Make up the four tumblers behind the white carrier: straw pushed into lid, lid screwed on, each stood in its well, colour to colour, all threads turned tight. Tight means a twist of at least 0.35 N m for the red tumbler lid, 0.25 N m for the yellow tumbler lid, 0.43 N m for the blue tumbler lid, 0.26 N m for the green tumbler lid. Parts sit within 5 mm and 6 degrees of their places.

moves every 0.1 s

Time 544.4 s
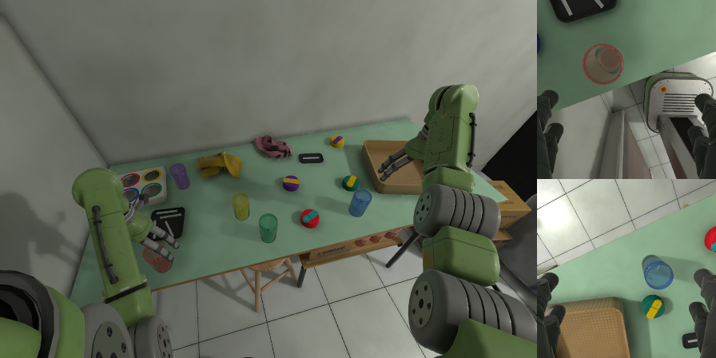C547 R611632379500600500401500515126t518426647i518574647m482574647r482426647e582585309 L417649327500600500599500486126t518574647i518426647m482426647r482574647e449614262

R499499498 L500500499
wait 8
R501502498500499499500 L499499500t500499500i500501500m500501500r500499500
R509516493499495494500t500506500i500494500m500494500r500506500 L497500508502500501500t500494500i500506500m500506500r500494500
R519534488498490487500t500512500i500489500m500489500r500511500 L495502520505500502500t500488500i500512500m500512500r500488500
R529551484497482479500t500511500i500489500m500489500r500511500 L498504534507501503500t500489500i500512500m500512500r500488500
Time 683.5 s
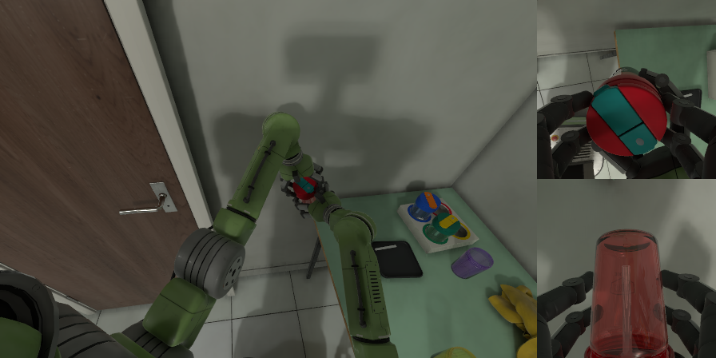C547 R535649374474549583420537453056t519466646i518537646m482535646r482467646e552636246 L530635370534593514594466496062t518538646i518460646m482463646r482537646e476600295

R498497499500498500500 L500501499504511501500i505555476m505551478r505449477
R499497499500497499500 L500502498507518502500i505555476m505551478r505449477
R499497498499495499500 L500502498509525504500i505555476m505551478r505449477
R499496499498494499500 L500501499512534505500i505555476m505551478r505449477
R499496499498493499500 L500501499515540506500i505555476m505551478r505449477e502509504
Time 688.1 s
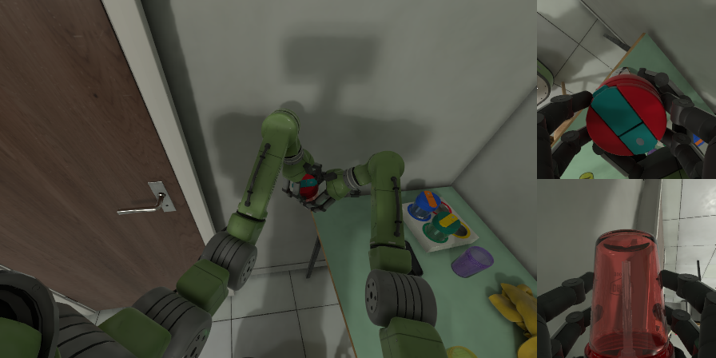C547 R534647373435572523486519403055t518466645i518537646m482535646r482467646e561616284 L530633370534593514562467571062t519538646i518460646m482463646r482537646e480618304

Ri501446474m501449477r501549477 Li505555475m506551477r505449476 B502503473
Ri501446474m501449477r501549477 Li505555475m506551477r506449476 B503504461
Ri501446474m501449477r501549477 L500499500i505555475m506551477r506449476 B503504451
Ri501446474m501449477r501549477 Li505555476m506551477r506449477 B503505442
Ri501446474m501449477r501549477 Li505554476m506551477r506449476 B504506434
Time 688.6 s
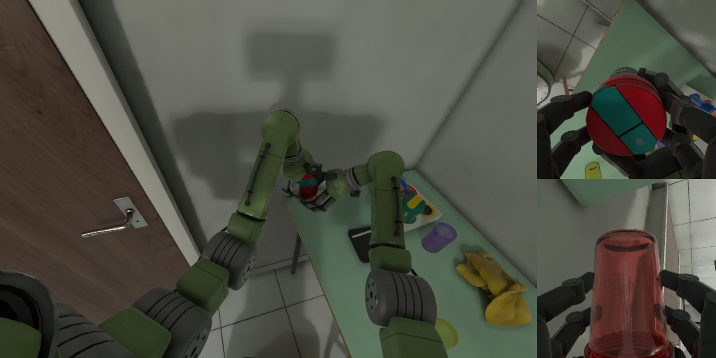C547 R534647373435572523486519403055t518466645i518537646m482535646r482467646e561616283 L530634370534593514562467571062t519538646i518460646m482463646r482537646e481618304

Ri501446474m501449477r501549477 Li505555476m506551477r506449476 B505507427
Ri501446474m501449477r501549477 Li505555475m506551477r506449476 B505507423
Ri501446474m501449477r501549477 Li505555475m506551477r506449476 B505507421
Ri501446474m501449477r501549477 Li505555476m506551477r506449476 B505507419
Ri501446474m501449477r501549477 Li506554476m506551477r506449476 B505507419
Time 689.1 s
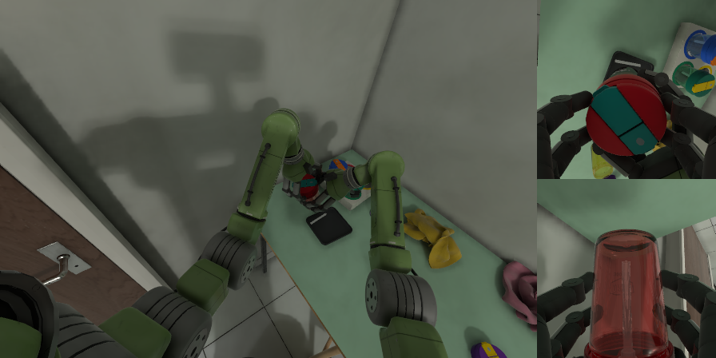C547 R534647373435572523486519403055t518466645i518537646m482535646r482467646e559616285 L530633370534593514562467571062t519538646i518460646m482463646r482537646e478618303

Ri501446474m501449477r501549477 Li506555476m506551477r506449476 B505507422
Ri501446474m501449477r501549477 Li506555475m506551477r506449476 B505506427
Ri501446474m501449477r501549477 Li506555475m506551477r506449476 B504506433
R498500498499497499500i501446474m501449477r501549477 Li506555476m506551477r506449476 B504505440
Ri501446474m501449477r501549477 Li506555476m506551477r506449476 B503504450
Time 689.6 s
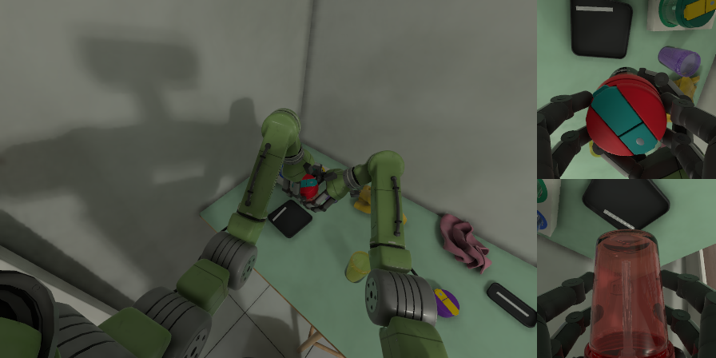C547 R534647373435572523487519403055t518466645i518537646m482535646r482467646e560616284 L530633370534593514562467571062t519538646i518460646m482463646r482537646e479618303

Ri501446474m501449477r501549477 Li506555476m506551477r506449476 B503503460
Ri501446474m501449477r501549477 Li506555475m506551477r506449476 B502503471
Ri501446474m501449477r501549477 Li506555475m506551477r506449476 B501502482
Ri501446473m501449477r501549477 Li506555476m506551477r506449476 B500501492
R498499497i501446473m501449477r501549477 Li506555476m506551477r506449476 B500502492
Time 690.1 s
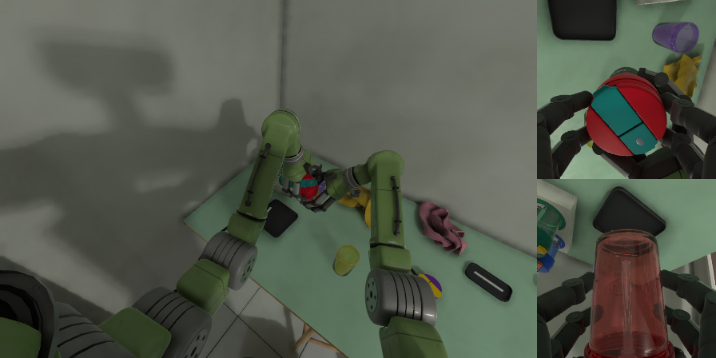C547 R534647373435572523487519403055t518466645i518537646m482535646r482467646e561616284 L530634370534593514562467571062t519538646i518460646m482463646r482537646e480618304

Ri501446473m501449477r501549477 Li506555476m506551477r506449476 B501505483
Ri501446474m501449477r501549477 Li506555476m506551477r506449476 B501509469
Ri501446474m501449477r501549477 Li506555475m506551477r506449476 B501512458
Ri501446473m501449477r501549476 Li506555475m506551477r506449476 B502515448
Ri501446473m501449476r501549476 Li506555476m506551477r506449476 B503517440
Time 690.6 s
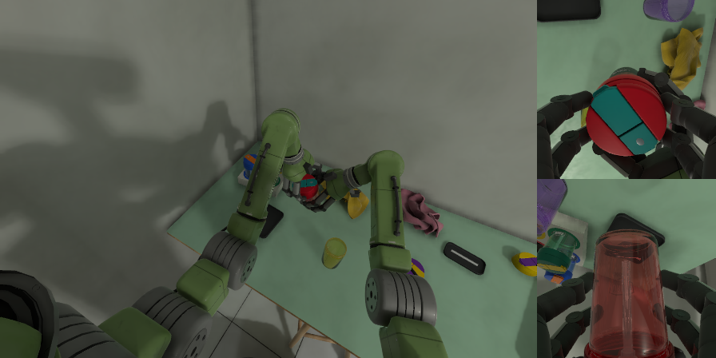C547 R534647373435572523487519403055t519466645i518537646m482535646r482467646e560616285 L530633370534593514562467571062t519538646i518460646m482463646r482537646e479618303

Ri501446473m501449477r501549477 Li506555476m506551477r506449476 B503519431
Ri501446473m501449477r501549477 Li506555476m506551477r506449476 B503521425
Ri501446473m502449477r501549477 Li506555475m506551477r506449476 B504522422
Ri501446473m502449476r501549476 Li506555475m506551477r506449476 B504522420
Ri501446473m502449476r501549476 Li506555476m506551477r506449476 B504522418
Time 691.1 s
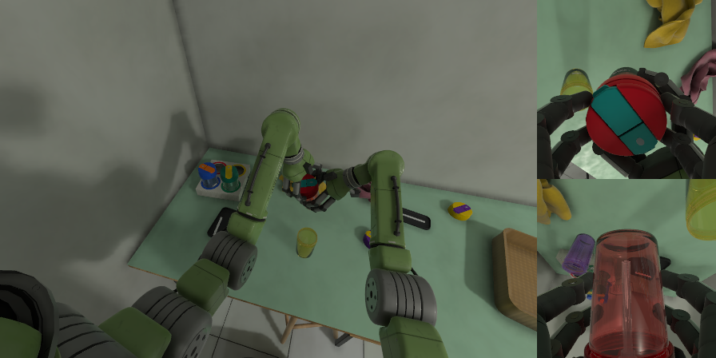C547 R534647373435572523487519403055t519466645i518537646m482535646r482467646e560616285 L531633370534593514562467571062t519538646i518460646m482463646r482537646e479618303

Ri501446473m502449477r502549477 Li506555476m506551477r506449476 B503522419
Ri501446473m502449477r502549477 Li506555476m506551477r506449476 B503522423
Ri501446473m502449477r502549477 Li506555475m506551477r506449476 B503520429
Ri501446473m502449476r502549476 Li506555475m506551477r506449476 B503518435
Ri501446473m502449476r502549476 Li506555476m506551477r506449476 B503516442
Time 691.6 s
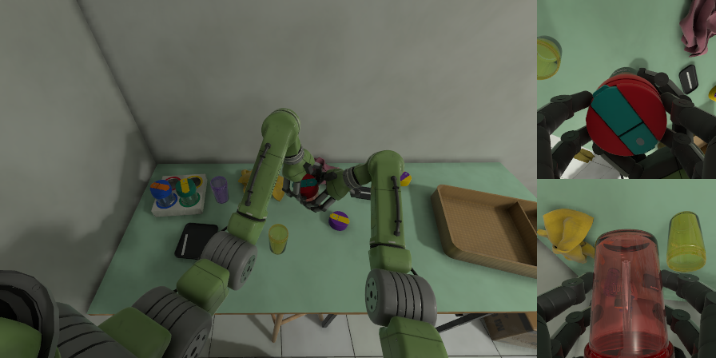C547 R534647373435572523487519403055t519466645i518537646m482535646r482467646e561616284 L531633370534593514562467571062t519538646i518460646m482463646r482537646e481618304

Ri501446473m502449477r502549477 Li506555476m506551477r506449476 B502514452
Ri501446473m502449477r502549477 Li506555476m506551477r506449476 B501510463
Ri501446473m502449477r502549477 Li506555475m506551477r506449476 B501507474
Ri502446473m502449476r502549476 Li506555475m506551477r506449476 B501504486
Rt500536486i502446473m502449476r502549476 Li506555476m506551477r506449476 B500502493
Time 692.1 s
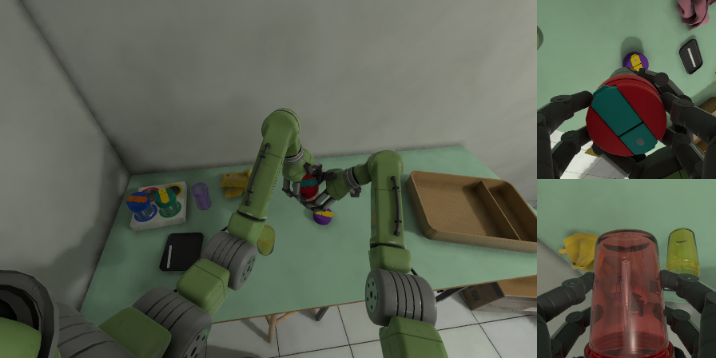C547 R534647373435572523487519403055t519466645i518537646m482535646r482467646e561616284 L530633370534593514562467571062t519538646i518460646m482463646r482537646e480618304

Ri502446473m502449477r502549477 Li506555476m506551477r506449476 B498501490
Ri502446473m502450477r502549477 Li506555476m506551477r506449476 B497503478
Ri502446473m502450477r502549477 Li506555475m506551477r506449476 B496506465
Ri502446473m502450476r502549476 Li506555475m506551477r506449476 B495508455
Ri502446473m502450477r502549476 Li506555476m506551477r506449476 B494509446
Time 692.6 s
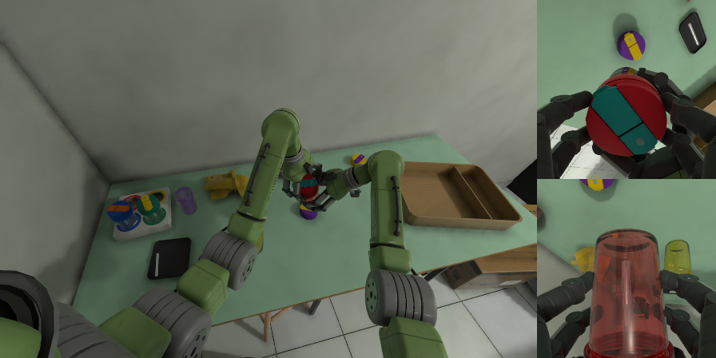C547 R534647373435572523487519403055t519465645i518537646m482534646r482467646e560616285 L530633370534593514562467571062t519538646i518460646m482463646r482537646e479618304

Ri502446473m502450477r502549476 Li506555476m506551477r506449476 B493510437
Ri502446473m502450477r502549476 Li506555476m506551477r506449476 B493511429
Ri502446473m502450477r502549477 Li506555475m506551477r506449476 B492512424
Ri502446473m502450477r502549477 Li506555475m506551477r506449476 B492513421
Ri502446473m502450477r502549477 Li506555476m506551477r506449476 B492513419
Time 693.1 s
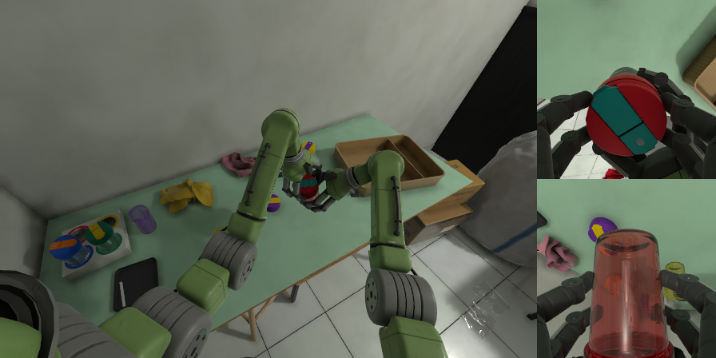C547 R534647373435572523487519403055t519465645i518537646m482534646r482467646e559616286 L530633370534593514562467571062t519538646i518460646m482463646r482537646e478618304

Ri502446473m502450477r502549477 Li506555476m506551477r506449476 B492513419
Ri502446473m502450477r502549477 Li506555476m506551477r506449476 B492513421
Ri502446473m502450477r502549477 Li506555475m506551477r506449476 B492512426
Ri502446473m502450477r502549477 Li506555475m506551477r506449476 B493511431
Ri502446473m502450477r502549477 Li506555476m506551477r506449476 B493510438
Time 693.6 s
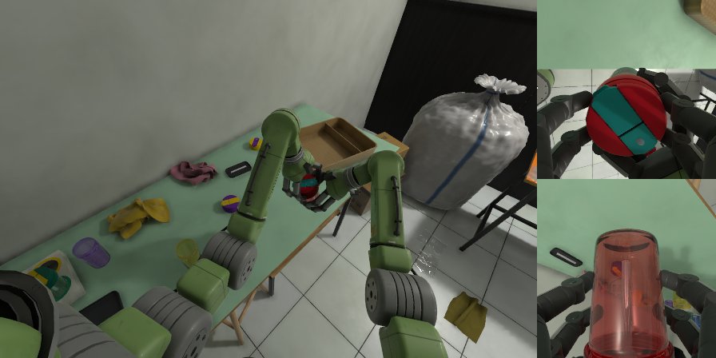C547 R534647373435572523487519403055t519465645i518537646m482534646r482467646e560616286 L530633370534593514562467571062t519538646i518460646m482463646r482537646e479618304

Ri502446473m502450477r502549477 Li506555476m506551477r506449476 B494509446
Ri502446473m502450477r502549477 Li506555476m506551477r506449476 B495507457
Ri502446473m502450477r502549477 Li506555475m506551477r506449476 B497505468
Ri502446473m502450477r502549477 Li506555475m506551477r506449476 B498503480
Ri502446473m502450477r502549477 L499499500501503500500i506555476m506551477r506449476 B499501491
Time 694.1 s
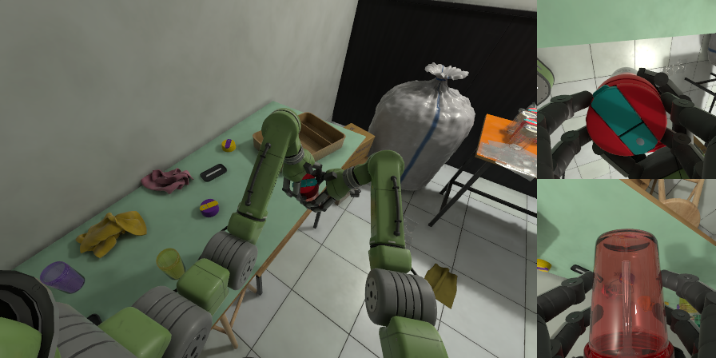C547 R534647373435572523487519403055t519465645i518537646m482534646r482467646e561616284 L531633370534593514562467571062t519538646i518460646m482463646r482537646e480618304

Ri502446473m502450477r502549477 Li506555476m506551477r506449476
Ri502446473m502450477r502549477 Li506555475m506551477r506449476
Ri502446473m502450477r502549477 Li506555475m506551477r506449476
Ri502446473m502450477r502549477 Li506555476m506551477r506449476
Ri502446473m502450477r502549477 Li506555476m506551477r506449476
Ri502446473m503450477r502549477 Li506555476m506551477r506449476
R499500498i502446473m503450477r503549477 Li506555475m506551477r506449476
Ri502446473m503450477r503549477 Li506555475m506551477r506449476
Rt499536487i502446473m503450477r503549477 Li506555475m506551477r506449476
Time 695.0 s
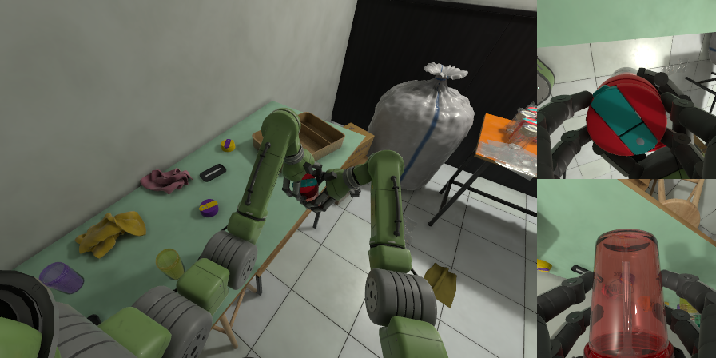C547 R534647373435572523487519403055t519466645i518537646m482534646r482467646e561616284 L530633370534593513562467571062t519538646i518460646m482463646r482537646e480618304

Ri503446473m503450477r503549477 Li506555476m506551477r506449476
R499499499500500500500t499533490i503453483m503456485r503543485 L499499498500500500500i506555476m506551477r506449476
Rt499516499i502467492m502474495r502525495 Li506555475m506551477r506449476
Rt499492506i501500505m501503505r501494505 Li506555475m506550477r506449476
Rt500470503i500529502m500526503r500471503 Li506555475m506551477r506449476
Rt500462499i500536498m500534499r500464499 Li506555476m506550477r506449476
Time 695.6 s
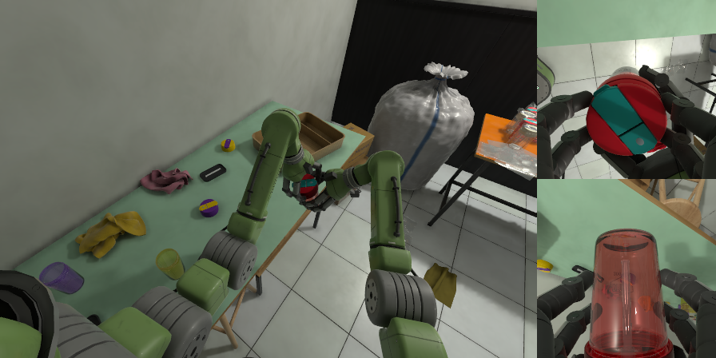C547 R534647373435572524486519403061t518461649i518539649m482537649r482465649e561616283 L530634370534593513562467572062t519538646i518460646m482463646r482537646e480618304

Rt500472496i500531496r500470497 Li506555475m506551477r506449476
Rt500487497m500519496r500481496 Li506555475m506551477r506449476
Li506555475m506551477r506449476
Rt500499500 Li506555476m506551477r506449476
Rt500499500 Li506555476m506551477r506449476
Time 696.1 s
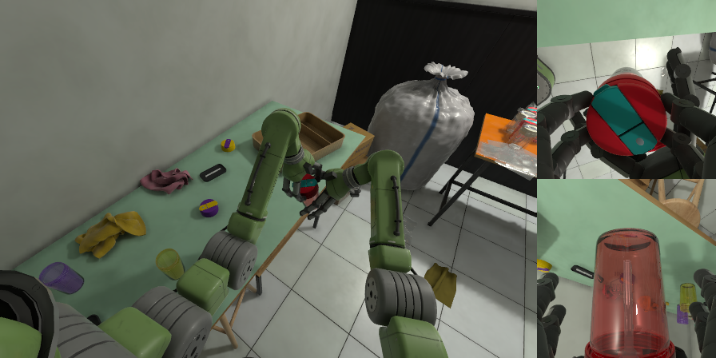C547 R534647373435572523487519403126t518426647i518573647m482574647r482427647e561616284 L530633370534593513562467571062t519538646i518460646m482463646r482537646e480618304

Li506555475m506551477r506449476
R502496498t500509500i500495500m500494500r500506500 Li506555475m506551477r506449476
R507491496t500512500i500489500m500488500r500511500 Li506555475m506551477r506449476
R516482493500500499500t500511500i500489500m500488500r500511500 Li506555476m506551477r506449476
R526473489500501498500t500508500i500489500m500489500r500511500 Li506555476m506551477r506449476
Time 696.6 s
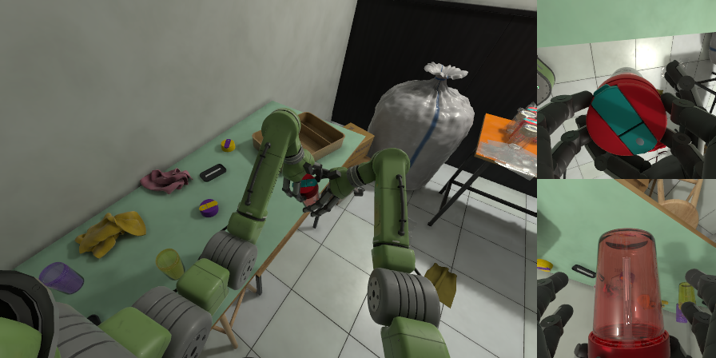C547 R538644372435573523487519403111t518437647i518564647m482563647r482436647e562614283 L530634370534593513562467571062t519538646i518460646m482463646r482537646e480618304

R536468485501504493500t500506500i500489500m500489500r500511500 L495498502500498500500i506555476m506551477r506449476
R544469481501508485500t500505500i500489500m500489500r500511500 L488497507498495500500i506555475m506551477r506449476
R548472477502513477500t500505500i500489500m500489500r500511500 L475496515496489500500i506555475m506551477r506449476
R549477474504518471500t500506499i500489498m500489497r500511498 L461495523494483499500i506555476m506551477r506449476
R548481472506521469500t500507499i500489494m500489493r500511494 L449494527492479499500i506555476m506551477r506449476
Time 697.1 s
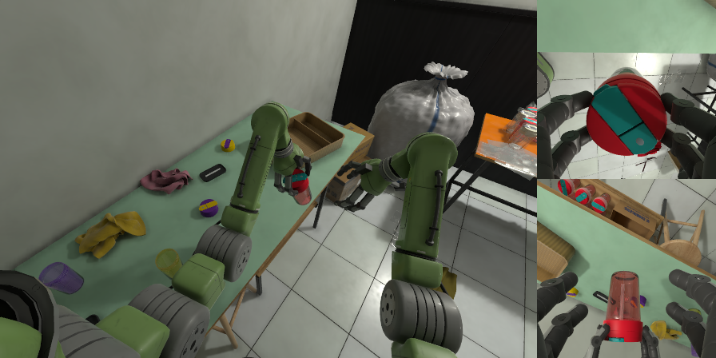C547 R561630362465587536476528407085t518446647i518547647m482547646r482453647e563611274 L521633376532594513551471581062t519538646i518460646m482463646r482537646e476615308

R545482471507521469500t500508500i500488489m500488488r500512489 L442493529492477499500i506555476m506551477r506449476
R536485474507517474500t500509498i500488486m500487487r500512486 L439493527492476500500i506555476m506551477r506449476
R525489480505512482500t500509494i500489489m500488490r500511489e494510490 L438493525492475500500i506555476m506551477r506449476e474479514
R515494488503507489500t500509491i500490494m500489495r500510494 L438493522492475500500i506555476m506551477r506449476
Rt500509488i500490498m500491498r500510498 L437494519493475501500i506555476m506551477r506449476
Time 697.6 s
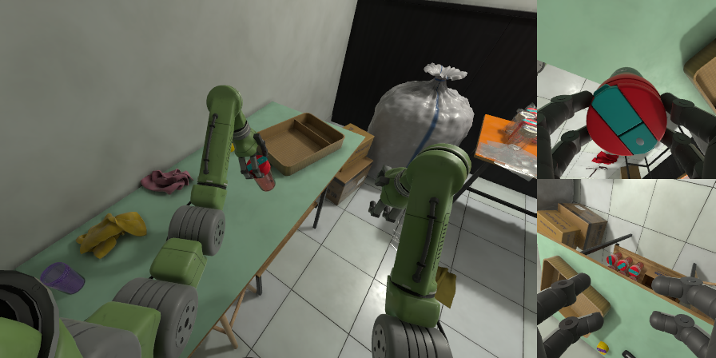C547 R580624352510587549467549419052t518461641i518529631m482528631r482471631e559619264 L490631391528595511510485598062t519538646i518460646m482463646r482537646e463606316

R501501498t500511490i500488500m500488500r500512500 L436494515493475501500i506555476m506551477r506449476
Rt500510493i500489500m500490500r500511500 L435493512493475500500i506555476m507551477r506449476
Rt500508497i500495500m500495500r500505500 L433493509494475500500i506555476m507551477r506449476
Rt500507499i500496500m500496500r500504500 L433493505494475501500i506555476m507551477r506449476
Rt500510500 L433493502494475501500i506555476m507551477r506449476
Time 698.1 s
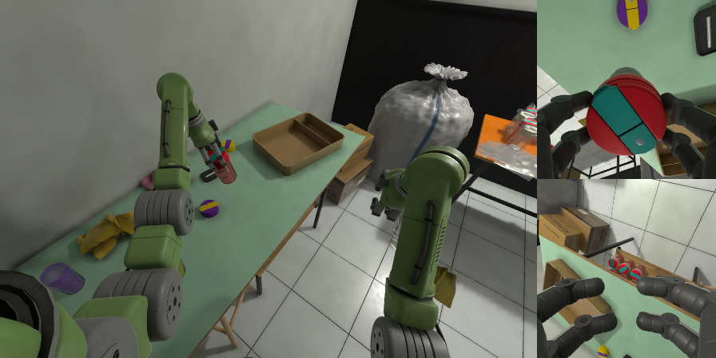C547 R580624351512587548468549419026t518475631i518517631m482516631r482483631e559619263 L455628397523597510465498594062t519538646i518460646m482463646r482537646e447597320

Rt500502499i500496498m500497498r500504498 L434492499494475501500i506555476m507551477r506449476
Rt500508495i500485492m500486492r500514492 L433493496494475501500i506555476m507551477r506449476
Rt500504500i500499500m500500501r500501500 L434493493495475501500i506555476m507551477r506449476
Rt500505501i500503502m500503502r500497502 L434493489495475501500i506555476m507551477r506449476
Rt500503501i500500501m500500501r500500501 L434493486495475501500i506555476m507551477r506449476
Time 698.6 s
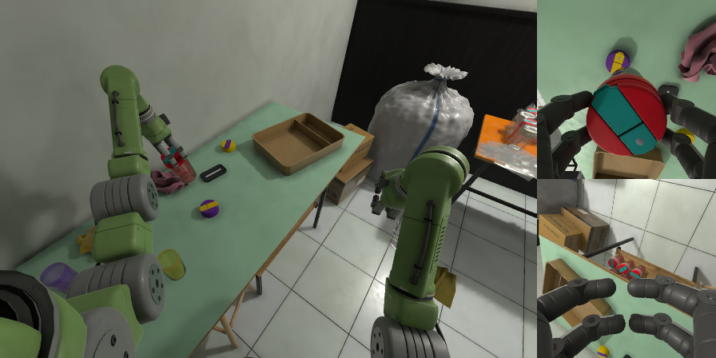C547 R580624352512587548468549419011t518484630i518511629m482511629r482489629e559619263 L420625396518598509428507569062t519538646i518460646m482463646r482537646e431588320

Rt500501501i500504502m500503501r500496502 L434493483495474502500i506555476m507551477r506449476
L435493480495474502500i506555476m507551477r506449476
L436493476496475502500i506555476m507551477r506449476
L437493473496475502500i506555476m507551477r507449476
L438493470497474502500i506555476m507551477r507449476
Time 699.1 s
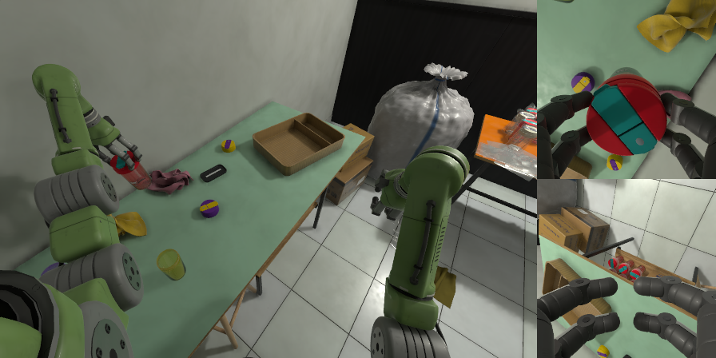C547 R580624352512587548468549419013t518485631i518514631m482514630r482485631e559619263 L385622386512599507404510528062t519538646i518460646m482463646r482537646e415581316

L440493467497474501500i506555476m507551477r507449476
L441493463497474501500i506555476m507551477r507449476
L443492461497475502500i506555476m507551477r507449476
L444493458497475502500i506555476m507551477r507449476
L446493456497474502500i506555476m507551477r507449476
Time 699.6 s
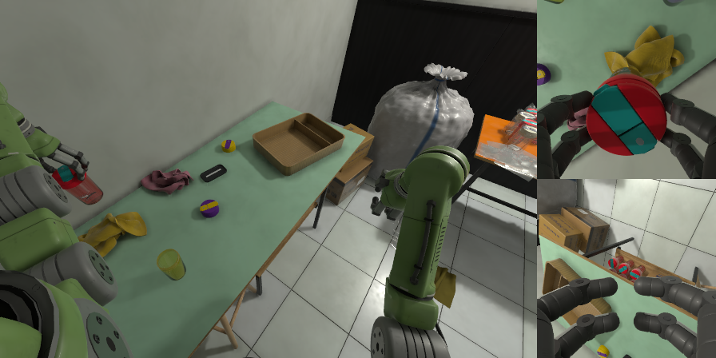C547 R580624352512587548468549419013t518485631i518514631m482514630r482485631e559619264 L354619367507600506402508481062t519538646i518460646m482463646r482537646e401574308

L448493452498474502500i506555476m507551477r507449476
L451493449498474503500i506555476m507551477r507449476
L453493447498474503500i506555476m507551477r507449476e477499476
L455493445499474502500i506555476m507551477r507449476e477500476
L458493443499475502500i506555476m507551477r507449476
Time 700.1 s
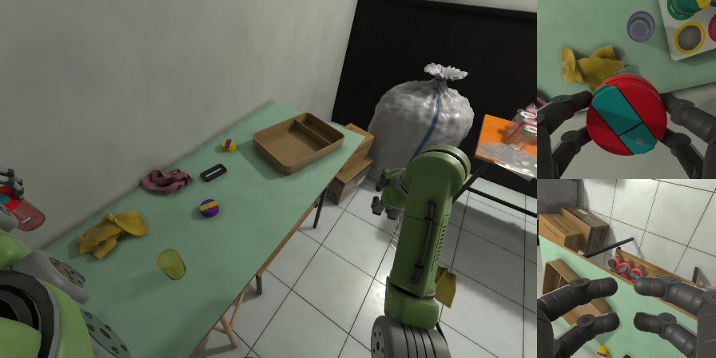C547 R580624352512587548468549419013t518485631i518514631m482514630r482485631e559619264 L327616341502600505422504438062t519538646i518460646m482463646r482537646e388571296

L460492440499475502500i506555476m507551477r507449476
L463493438499474502500i506555476m507551477r507449476
L466493436500474503500i506555476m507551477r507449476
L469493435500474503500i507555476m507551477r507449476
L472493433500474503500i507555476m507551477r507449476
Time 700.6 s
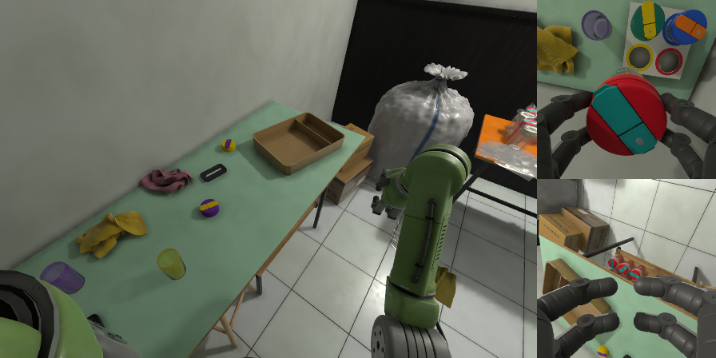C547 R580624352512587548468549419013t518485631i518514631m482514630r482485631e560619264 L309613313497600504454502411062t519538646i518460646m482463646r482537646e380567279

L476496436500476502500i507555476m507551477r507449476
L481502442500479502500i507555476m507551477r507449476e491505472
Re499499498 L487507456500484502500i507555476m507551477r507449476
L493510473500490501500i507555476m507551477r507449476
L497508487i507555476m507551477r507449476
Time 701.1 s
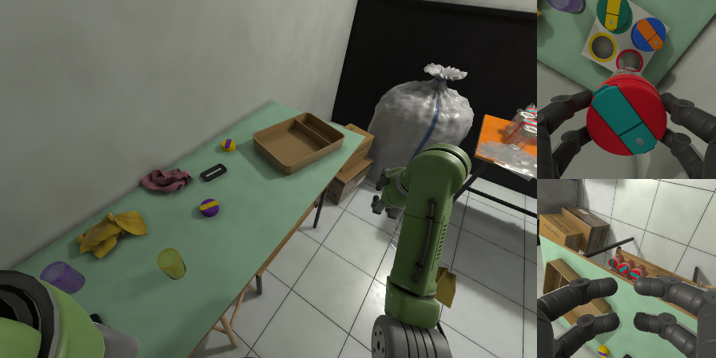C547 R580623352512587549468550419013t518485631i518514631m482514630r482485631e560619265 L297615284492600502491502400062t519538646i518460646m482463646r482537646e376569267

L501504496500499501500i507555476m507551477r507449476
L502500499i507555476m507551477r507449476
Li507555476m507551477r507449476
Li507555476m507551477r507449476
R501499498 Li507555476m507551477r507449476
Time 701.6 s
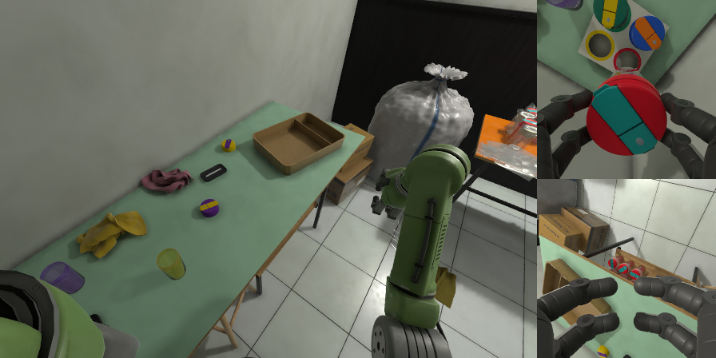C547 R580624352512587548468549419013t518485631i518514631m482514630r482485631e559619264 L297616283492600502492502400062t519538646i518460646m482463646r482537646e376571266

Li507555476m507551477r507449476
R502500498 L503498498i507555476m507551477r507449476
Li507555476m507551477r507449476
R502500499 Li507555476m507551477r507449476
Li507555476m507551477r507449476
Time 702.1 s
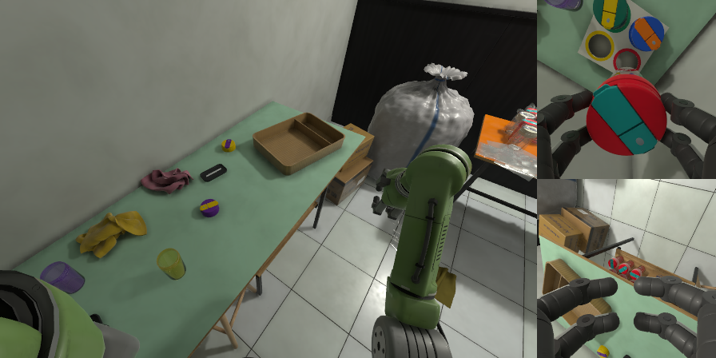C547 R581624352512587548468549419013t518485631i518514631m482514630r482485631e560619264 L297616283492600502492502400062t519538646i518460646m482463646r482537646e376571266

L502499499i507555476m507551477r507449476
Li507555476m507551477r507449476
R501502499e499504500 L502501499i507555476m507551477r507449476e499503501
R501509499e499510500 L502507498i507555476m507551477r507449476e499509500
R501517499e499517499 L502516498i507555476m507551477r507449476e499516500
R501523499e499522498 L501523499i507555476m507551477r507449476e499522500
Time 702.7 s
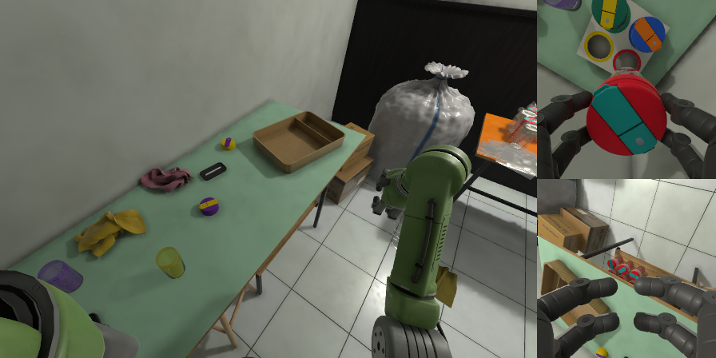C547 R581624352512587548468549419013t518485631i518514631m482514630r482485631e560620264 L297616283492600502492502400062t519538646i518460646m482463646r482537646e376572266

R501526499e499525498 L501526499i507555476m507551477r507449476e499525501
R501525498e499526499 L501524499i507555476m507551477r507449476e499524500
R501524498e499525499 L502522499i507555476m507551477r507449476e499523500
R501523499e499524499 L502521498i507555476m507551477r507449476e499523500
R501522499e499523500 L502521498i507555476m507551477r507449476e499522500
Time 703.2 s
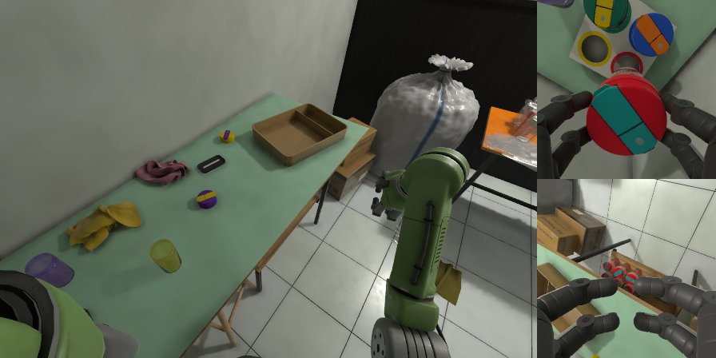C547 R581625352512587548468549419013t518485631i518514631m482514630r482485631e559619263 L297618283492600502492502400062t519538646i518460646m482463646r482537646e377572266

R501521499e500522500 L501520499i507555476m507551477r507449476e499521500
R501518499e500520501 L501518499i507555476m507551477r507449476e499519501
R501512499e500515502 L501511499i507555476m507551477r507449476e499513501
Li507555476m507551477r507449476e498506500
Li507555476m507551477r507449476
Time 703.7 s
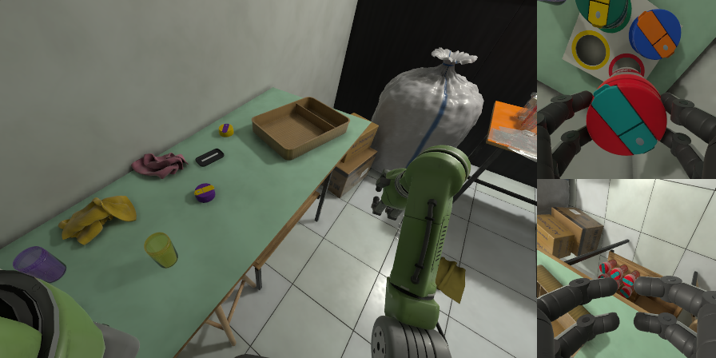C547 R581624352512587548468549419013t518485631i518514631m482514630r482485631e560619264 L297617283492600502492502400062t519538646i518460646m482463646r482537646e376571266

Li507555476m507551477r507449476
Li507555476m507551477r507449476
Li507555476m507551477r507449476
Li507555476m507551477r507449476
L502502499i507555476m507551477r507449476
L502508499i507555476m507551477r507449476
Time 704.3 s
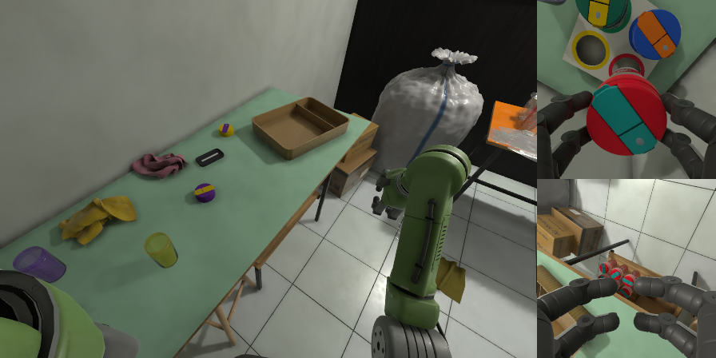C547 R581624352512587548468549419013t518485631i518514631m482514630r482485631e560619264 L297617283492600502492502400062t519538646i518460646m482463646r482537646e376572266

L502516499i507555476m507551477r507449476
L502525499i507555476m507551477r507449476
L502529499i507555476m507551477r507449476
L501524499i507555476m507551477r507449476
L501516499i507555476m507551477r507449476
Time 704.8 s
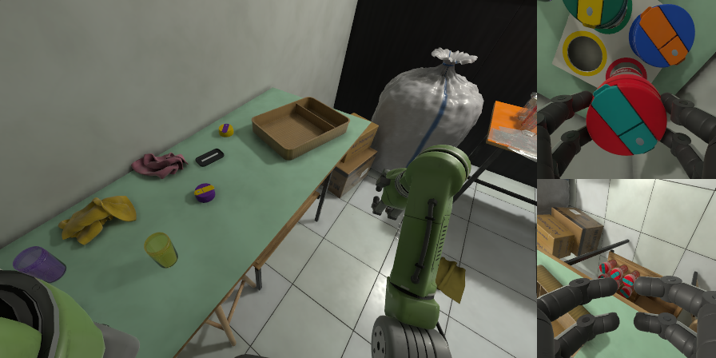C547 R581624352512587548468549419013t518485631i518514631m482514630r482485631e560619264 L298629283492600502492502400062t519538646i518460646m482463646r482537646e377580266

Li507555476m507551477r507449476
L501500498i507555476m507551477r507449476
Li507555476m507551477r507449476
Li507555476m507551477r507449476
L501499499i507555476m507551477r507449476
L501500499i507555476m507551477r507449476
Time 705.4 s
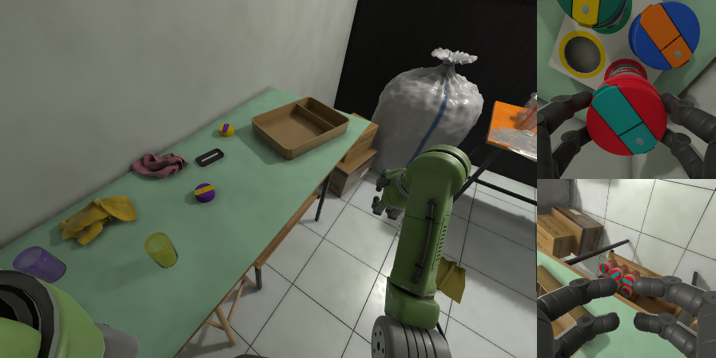C547 R581624352512587548468549419013t518485631i518514631m482514630r482485631e560619264 L297631283492600502492502400062t519538646i518460646m482463646r482537646e377582266

L501503500i507555476m507551477r507449476
L500508500i507555476m507551477r507449476
L500514500499500500500i507555476m507551477r507449476
L499519499i507555476m507551477r507449476
L499522499i507555476m507551477r507449476
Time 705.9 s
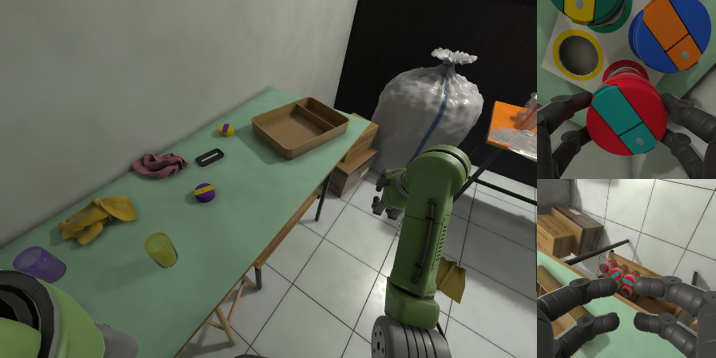C547 R581624352512587548468549419013t518485631i518514631m482514630r482485631e560619264 L297637283492600501492501400062t519538646i518460646m482463646r482537646e377584267

L499522499i507555476m507551477r507449476
L499518500i507555476m507551477r507449476
L500513499i507555476m507551477r507449476
L501507499i507555476m507551477r507449476
L501504499i507555476m507551477r507449476
